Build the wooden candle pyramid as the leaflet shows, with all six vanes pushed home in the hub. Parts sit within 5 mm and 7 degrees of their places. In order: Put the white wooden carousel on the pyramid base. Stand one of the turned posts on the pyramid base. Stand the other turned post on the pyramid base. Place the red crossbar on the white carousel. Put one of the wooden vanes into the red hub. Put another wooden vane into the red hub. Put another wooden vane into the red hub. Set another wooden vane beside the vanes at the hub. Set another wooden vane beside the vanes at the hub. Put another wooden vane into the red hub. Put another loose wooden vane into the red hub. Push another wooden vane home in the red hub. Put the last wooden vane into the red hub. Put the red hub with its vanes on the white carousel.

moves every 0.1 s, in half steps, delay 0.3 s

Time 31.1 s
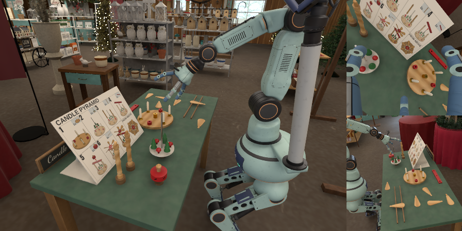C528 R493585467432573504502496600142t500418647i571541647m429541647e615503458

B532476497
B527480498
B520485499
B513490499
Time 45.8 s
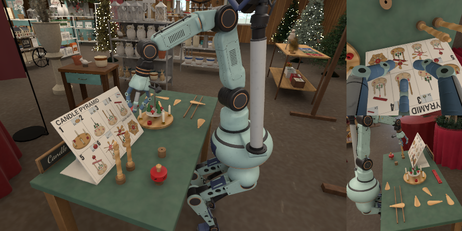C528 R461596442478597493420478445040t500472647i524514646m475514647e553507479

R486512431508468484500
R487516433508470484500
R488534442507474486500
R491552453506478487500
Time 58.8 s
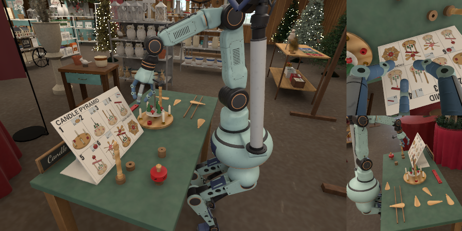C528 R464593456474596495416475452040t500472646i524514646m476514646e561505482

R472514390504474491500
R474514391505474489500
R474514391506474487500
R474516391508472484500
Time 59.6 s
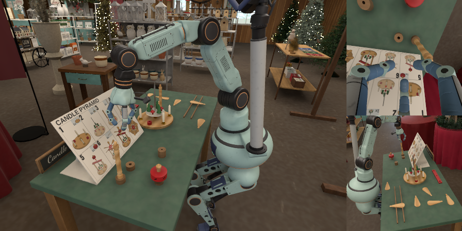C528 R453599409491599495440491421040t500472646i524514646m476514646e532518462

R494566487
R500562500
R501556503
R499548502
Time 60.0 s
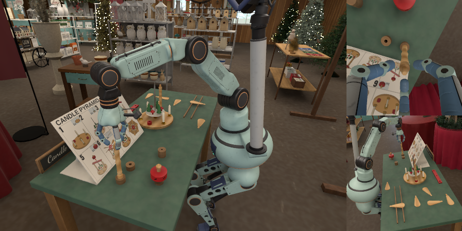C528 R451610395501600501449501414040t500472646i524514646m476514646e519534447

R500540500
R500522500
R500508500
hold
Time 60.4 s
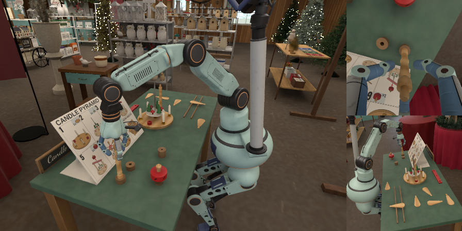C528 R451621395500600501449501414040t500472646i524514646m476514646e517536446

hold
Rt500504500i496498500m504498500
hold
Rm504498500
Rt500504500i496498500m504497500
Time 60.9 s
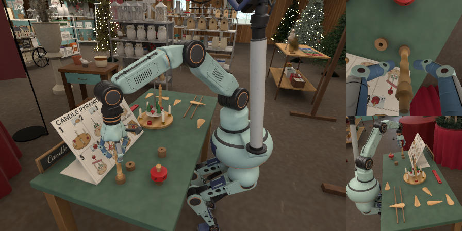C528 R451623395500600500449500414040t500472646i524514646m476514646e517537446

hold
Rt500504500
Rt500502499i496497498m504497498
Rt500509496i487492493m513493493
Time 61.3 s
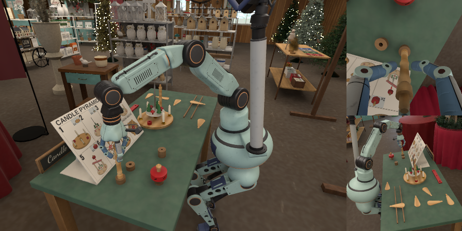C528 R451623395500600500449500414031t500476646i520512646m480512646e517537446

Rt500503499i495497498m505498498
Rt500511496i487493493m513493493
Rt500520489i476487483m524487483
Rt500526483i469482474m531482474
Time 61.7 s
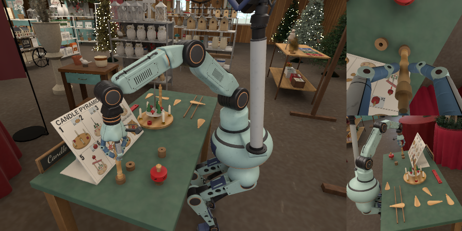C528 R451623395500600500449500414015t500483644i513507644m487507643e517537446

Rt500525484
Ri470483475
Rm529483475
hold
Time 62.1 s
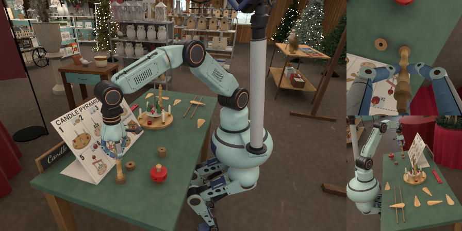C528 R451623395500600500449500414012t500485644i512507643m489507643e517537446

hold
R500476500
R500454500
R500438500
R501438506499502502500
R507450533493510510500
R513466567489518517500
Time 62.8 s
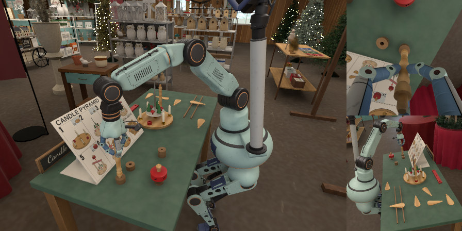C528 R451619395500600500449500414011t500485644i512506643m489507643e518536447

R519478590487524520500
R519486594487526520500
R518488599488528518500
R519488604490528515500
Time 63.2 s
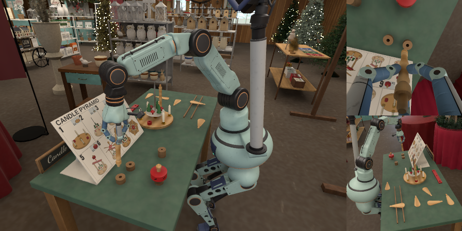C528 R452608402493600496443493418011t500485644i512506643m489507643e525526455

R520488607493528510500
R518488606497530505500
R518486606497530501500
R518486603498530499500
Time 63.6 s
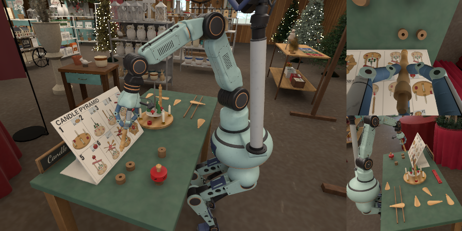C528 R455605424478597489430476433011t500485644i512506643m489507643e540513470

R518488603499530497500
R517488605499530497500
R517488605501530496500
R517488605502530494500m528482476
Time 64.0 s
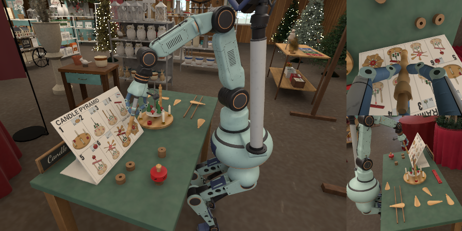C528 R459602447473596492417473451011t500485644i512506643m489507643e551508479

R516488606502530487500
R515486604502530482500
R513488600501528477500
R512490594499526476500
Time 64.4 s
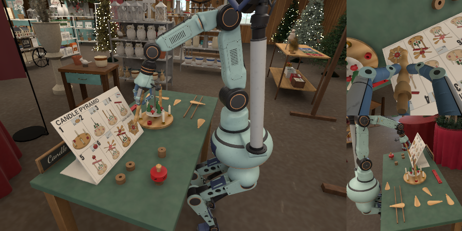C528 R463600470475597497408475471011t500485644i512506643m489507643e558505482

R511496589501524474500
R509504576499522476500
R505522547498514484500
R501538517500506493500
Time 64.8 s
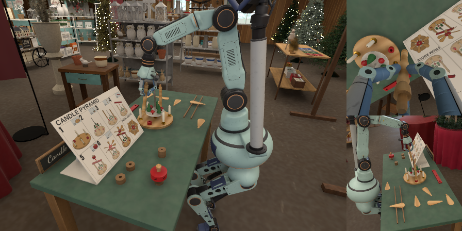C528 R466597492490599500401490491011t500485644i511506643m489506643e554506483

R501540503
R500536500
R500536500
R500536500
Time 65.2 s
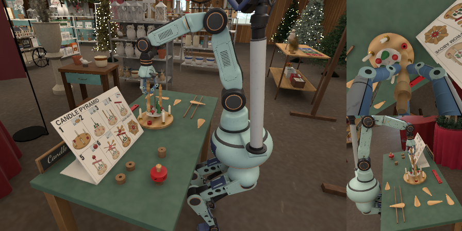C528 R468602503502600499400502502011t500485644i511506643m489506643e547509486

R498534499
R498528499
R500516500
hold
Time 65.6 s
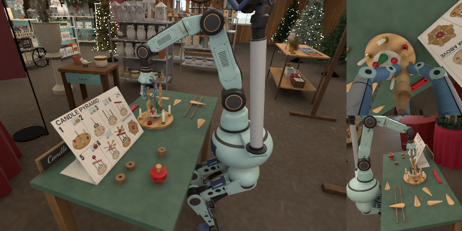C528 R468609503502600500400502502011t500485644i511506643m489506643e544510486

hold
R500504500
R500506500
R503506499
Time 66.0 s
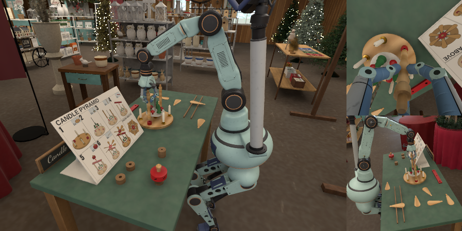C528 R468613503502600500400502502011t500485644i511506643m489506643e542511486

R503506499
R500508500
R499510502
R500510500
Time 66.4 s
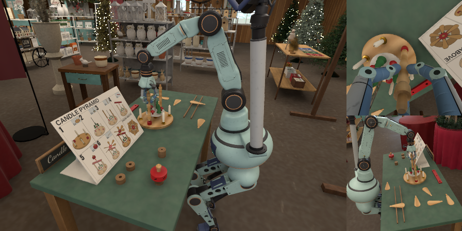C528 R468615503502600500400502502011t500485644i511506643m489506643e542511487

R500508500
R500506500
R500502500
hold
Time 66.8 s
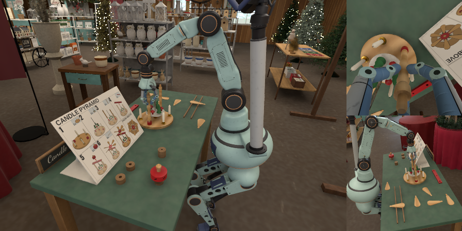C528 R468617503502600500400502502011t500485644i511506643m489506643e541512487

hold
R500504500
R500510500
R500512500
R500512500t500519489i477487483m523486483
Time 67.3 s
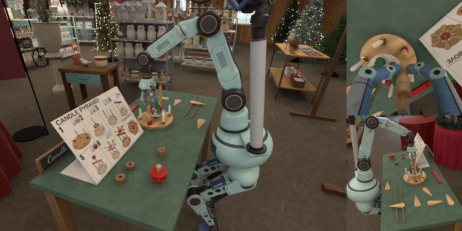C528 R468617503502600500400502502011t500485644i511506643m489506643e541512487

Rt500507497i491495496m508495496
R500502500t500499500i501500500m499500500
Rt500497500i502501500m498501500
Rt500495500i504502500m496502500
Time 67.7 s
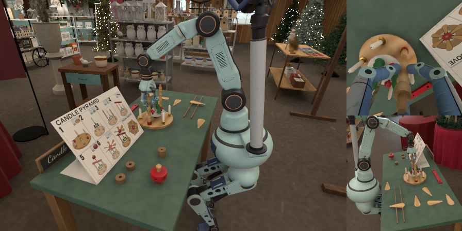C528 R468620503502600500400502502012t500485644i512506643m489506643e540512487

Rt500492501i508505501m492505501
Rt500492502i509506502m491506502
Rt500495502
Ri504502502m496502502
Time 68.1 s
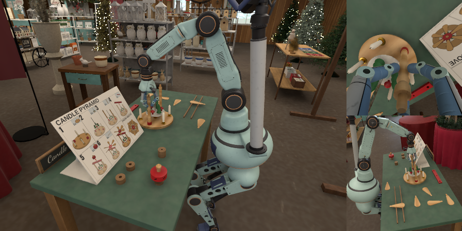C528 R468620503502600500400502502018t500481644i514508644m486508644e540512487

Ri502501501m498501501
Rt500499500
hold
hold
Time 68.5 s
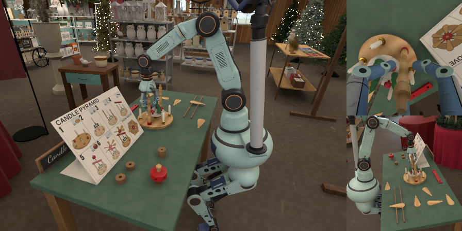C528 R468620503502600500400502502036t500474646i522513646m478513646e540512487

hold
R500476500t500489500i510506500m490506500
R500452500
R500438500
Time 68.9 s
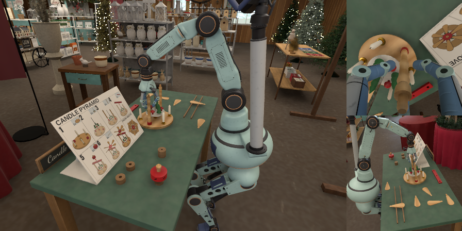C528 R468620503502600500400502502038t500473646i523513646m477513646e540512487

R499432502
R492424509501500506500
R484422521503502514500
R470446538506506523500
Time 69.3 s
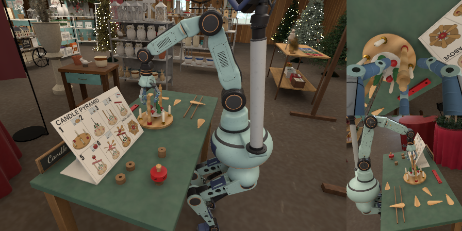C528 R468611503502600500400502502058t500463646i532519646m468518646e543511486

R455476557507510529500
R443500570509512530500
R436514578508512527500
R436534575505512518500
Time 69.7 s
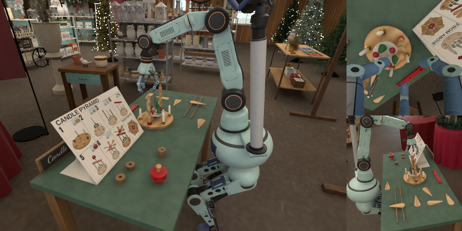C528 R465597506494600501400494503060t500462646i533519646m467519646e549508485

R438554572502512508500
R445570564502512504500
R450582558501510503500
R453586555498510499500
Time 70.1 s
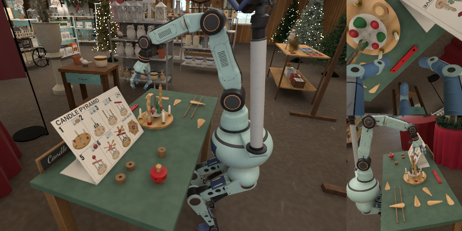C528 R450599523475596508404474512060t500462646i533519646m467519646e543511489

R452588554496510492500
R452588554494510484500
R452588554491510477500
R455580549488508475500
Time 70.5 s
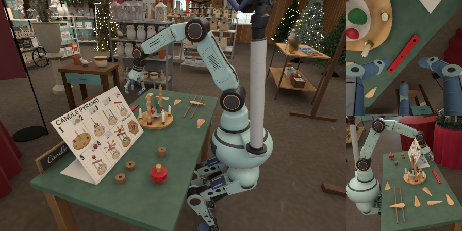C528 R439615536475596510406473520060t500462646i533519646m467519646e528521498

R462568542489508476500
R477554528492506483500
R487544516496502492500
R494536506499500497500
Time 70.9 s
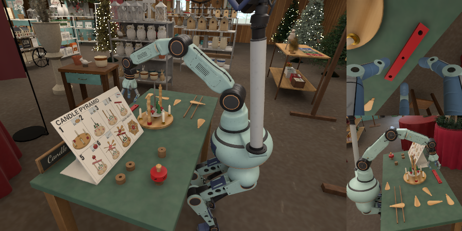C528 R429633548491600504404490528060t500462646i533519646m467519646e509542510

R499532502
R497518501
hold
R500500500
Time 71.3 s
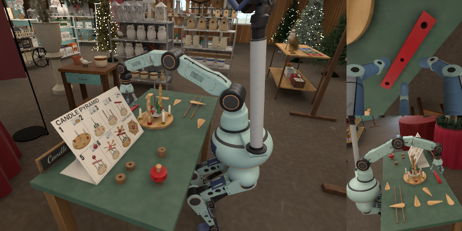C528 R426644552500600500405501530060t500462646i533519646m467519646e501558515

hold
R500502500i499500500
R500512500t500504499i495497499m505497499
R500524500t500504500i497498500m503498500
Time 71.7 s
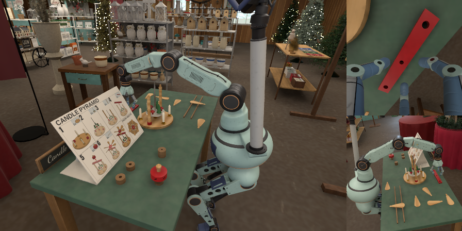C528 R426646552500600500405500530060t500462646i533519646m467519646e501559515

R499530502t500503500i497498500m503498500
R499530502497502501500
R500526500t500502499i496497499m504498499
R500520500500500500500t500500501i500500501m500500501
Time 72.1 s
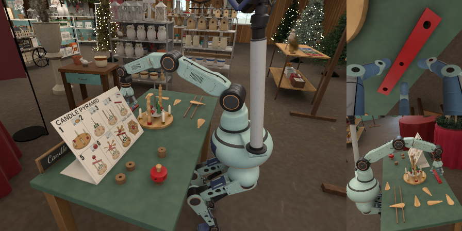C528 R426649552500600500405500530054t500465646i530518646m470518646e501560515

R498510499
Rt500499501i502501501m498501501
Rt500505500i496498500m504498500
Rt500506500
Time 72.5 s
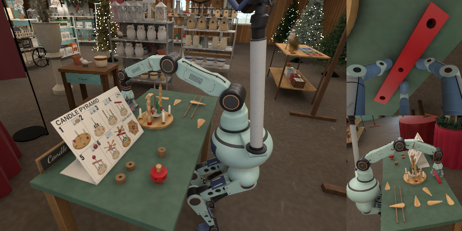C528 R426654552500600499405500531050t500466646i528516646m472516646e500563516

hold
Rt500501500i496498500m504498500
Ri501500500m504497500
Rm504497500
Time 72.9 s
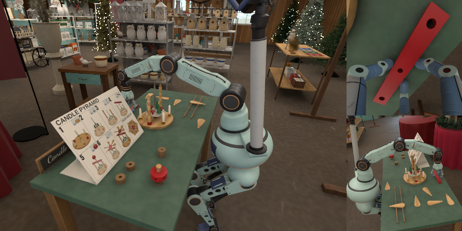C528 R426654552500600500405500531046t500469647i526515646m473515646e500563516

Rm504497500
Rm504497500
Rm505497500
Rm505496499
Rm505496499
Rt500504498i497498499m503497498
Rt500508498i493496498m507495497
Rt500511496i489493496m511493495
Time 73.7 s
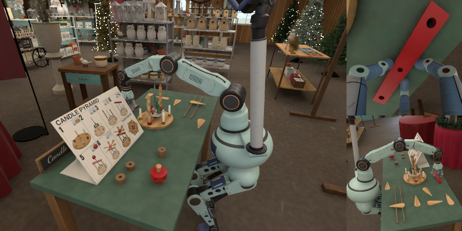C528 R426654552500600500405500531042t500468647i526515647m478513647e500563516

Rt500512496i490494496m511492495
Rt500511497i493494497
R500502500i497494499m505491497
Ri499494499m503490497
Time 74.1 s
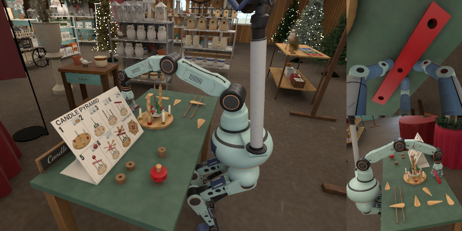C528 R426655552500600500405500531036t500470647i522514645m482513646e500563516

hold
R500498500
R500480500i499493498m502489497
R506456499501500503500i495495497m507493496
R526436491503500509500
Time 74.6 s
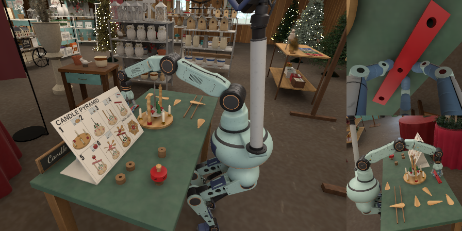C528 R426655552500600499405501531033t500470647i519513645m484513645e499564516

R548426482503500517500
R562416472504500522500
R565416464506500523500
R559414458506500523500m504492497
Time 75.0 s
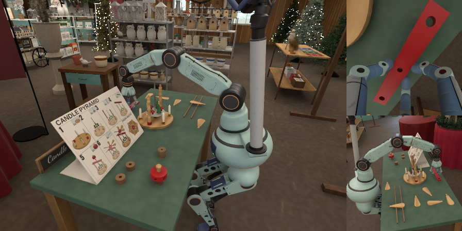C528 R429645550495600501405495531031t500469647i517513644m486513644e503555514

R550410454505500525500
R540408450505500525500
R531408446505500525500
R519408443505500525500
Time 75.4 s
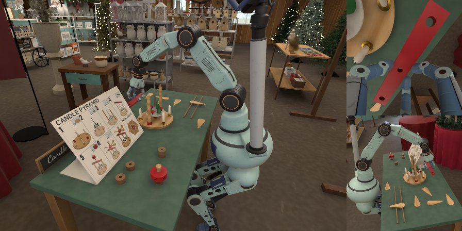C528 R442626543477597505408476530031t500469647i517513644m486513644e521527504

R507410440505500525500
R496412437505500525500i498495499m503491497
R487414436505498525500
R477418437505498525500
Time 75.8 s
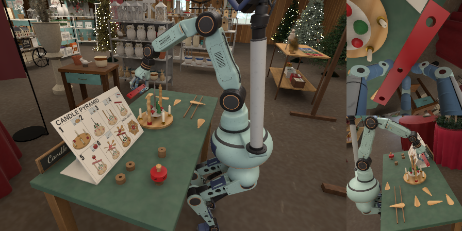C528 R447605531458590510415457529031t500469647i517513644m486513644e541512492

R473426439503500524500
R474444452502500518500
R479462467502500511500
R488482482501500506500
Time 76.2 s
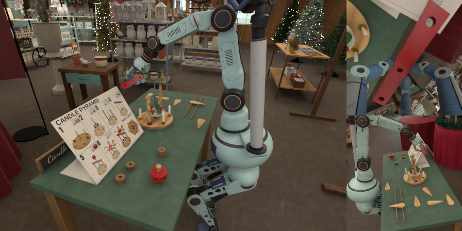C528 R443587517442580513424440526031t500469647i517512644m486512644e556506484

hold
R500500500
hold
hold
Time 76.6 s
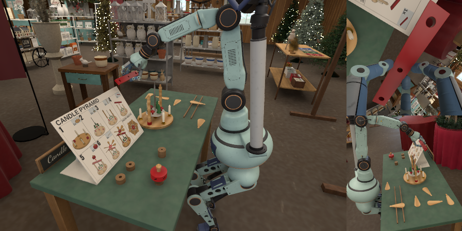C528 R439580511436575514429435526031t500469647i517512644m486512644e560505483

Ri498494498m503490497 B499498500
B497493500
B496487499
Ri497496498m505493497 B494482499
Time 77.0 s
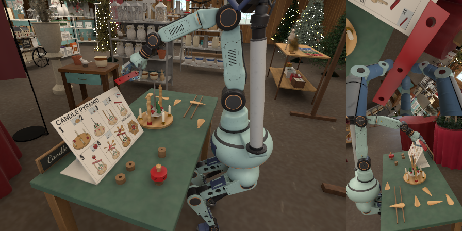C528 R439580511436575514429435526031t500469647i517512644m486512644e560505483

B493477499
B491473498
B490470498
B490467498
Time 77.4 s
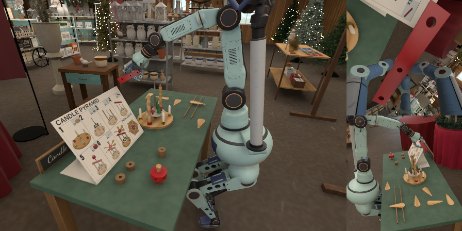C528 R442580518436575514429435526031t500469647i516512644m486512644e562505487

B489465498
B488464498
B488464498
B489464498
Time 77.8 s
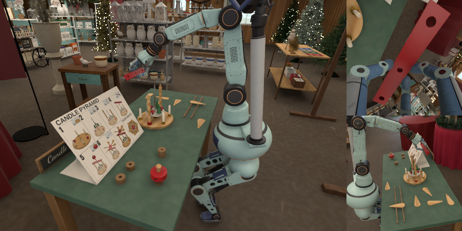C528 R446580530436575515429435526030t500469647i516512643m486512644e566505500

B489465498
B489467498
B490470498
B492473498
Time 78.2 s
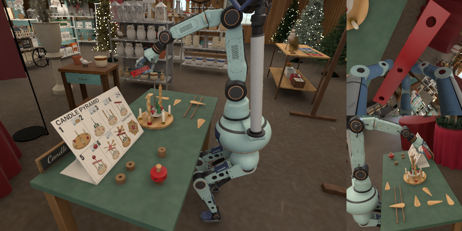C528 R453580546436575515429435527030t500469647i516512643m486512644e572505516

B493477498
B494482499
B495486499
B497491500
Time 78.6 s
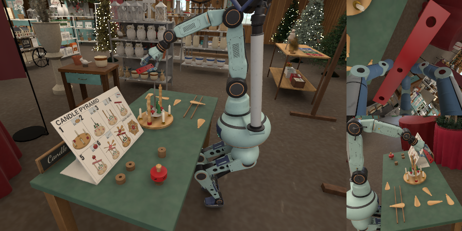C528 R458580560436575515429435527030t500469647i516512643m486512644e577505529

hold
hold
hold
hold
